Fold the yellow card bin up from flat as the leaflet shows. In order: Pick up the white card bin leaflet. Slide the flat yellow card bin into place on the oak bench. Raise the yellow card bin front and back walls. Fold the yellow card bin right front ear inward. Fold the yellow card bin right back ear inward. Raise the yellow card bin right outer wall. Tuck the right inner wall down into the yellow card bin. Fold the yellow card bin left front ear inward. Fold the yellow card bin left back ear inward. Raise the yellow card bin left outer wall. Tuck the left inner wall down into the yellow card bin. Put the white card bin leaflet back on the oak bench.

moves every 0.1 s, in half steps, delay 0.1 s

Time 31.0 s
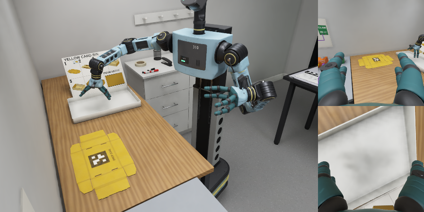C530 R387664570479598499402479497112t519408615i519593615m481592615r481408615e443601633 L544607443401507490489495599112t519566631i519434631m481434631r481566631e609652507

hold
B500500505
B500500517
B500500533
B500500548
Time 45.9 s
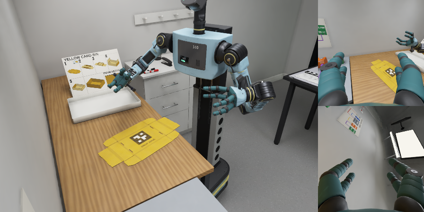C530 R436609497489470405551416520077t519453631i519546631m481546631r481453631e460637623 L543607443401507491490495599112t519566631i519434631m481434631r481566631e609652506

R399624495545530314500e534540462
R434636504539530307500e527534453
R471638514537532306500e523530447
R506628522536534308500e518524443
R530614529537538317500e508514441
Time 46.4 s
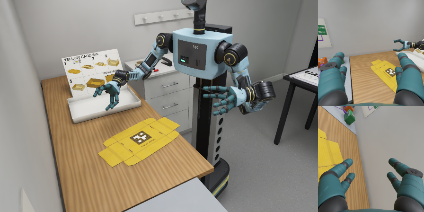C530 R421638498471534411427432498077t519453631i519546631m481546631r481453631e466643614 L543607443401507491490495599112t519566631i519434631m481434631r481566631e609652506

R541592531541542329500e497504441
R544570535545544346500e487496441
R546548535547542364500e481490443
R546530537549540382500e479486449
R544514536548536399500
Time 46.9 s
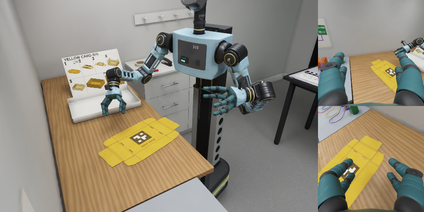C530 R431654505509571431408534522077t519453631i519546631m481546631r481453631e464644603 L543607443401507491490495599112t519566631i519434631m481434631r481566631e609652506

R541502533547530413500
R537494532543524429500
R532490528538518442500
R525488525532514457500
R516490519524510471500
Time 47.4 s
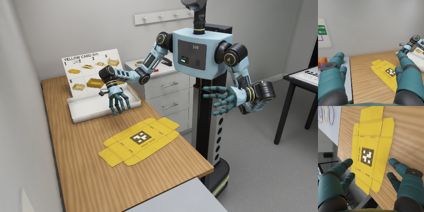C530 R440654511538577448442563551077t519453631i519546631m481546631r481453631e462641596 L543607443401507491490495599112t519566631i519434631m481434631r481566631e609652506

R510492513515506482500
hold
hold
hold
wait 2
R501500503
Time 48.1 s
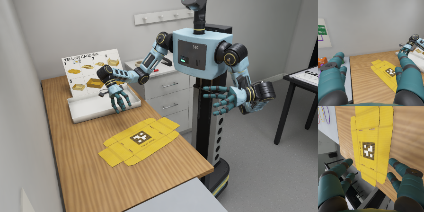C530 R441653513543577452448564557077t519453631i519546631m481546631r481453631e461640595 L543607443401507491490495599112t519566631i519434631m481434631r481566631e609652506

R500500504
hold
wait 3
L499496504501502503500
L493486508506504507500
L482472514513510516500e502498490
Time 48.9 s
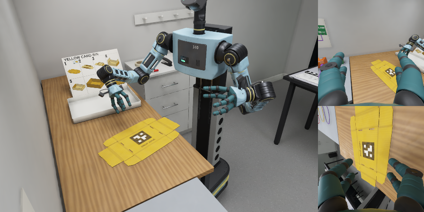C530 R441653513543577452448564557077t519453631i519546631m481546631r481453631e461640595 L542607443401506491491494599112t519566631i519434631m481434631r481566631e608652506

L472456521521516523500e506494485
L466440527530522533500e507492481
L461424534542528540500e503492475
L459412538556536548500e503492471
L461402539573546550500e502490467
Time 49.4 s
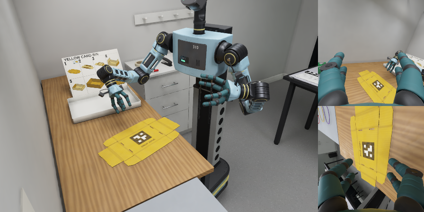C530 R441653513543577452448564557077t519453631i519546631m481546631r481453631e461640595 L535594449402484506511470595112t519566631i519434631m481434631r481566631e610650502

L465398534587556551500e504486463
L469396524605564550500e503484460
L470404505622572546500e504482457
L467418485638582537500e505480455
L457444457654590528500e506476453
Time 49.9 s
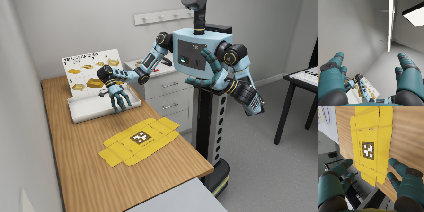C530 R441653513543577452448564557077t519453631i519546631m481546631r481453631e461640595 L529574453418446519557431545112t519566631i519434631m481434631r481566631e610647495

L438480433669594517500e507472454
L416526413685598506500e509470454
L393578406698596494500e511466455
L375636408709592483500e512462453
L372688422713580472500e513458451
